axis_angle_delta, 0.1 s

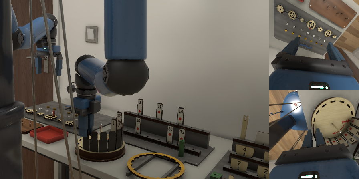R 269 -46 95, 1 0 -100, 97 -26 0, 16. L 565 296 224, 0 0 -100, 0 100 0, 94. Base. Camera -555 -462 455, 93 29 -22, 31 -95 6

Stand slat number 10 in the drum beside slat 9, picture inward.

right position: 0.0 -0.1 2.2
left position: 0.0 0.0 0.0
base: 0.0 0.0 0.0
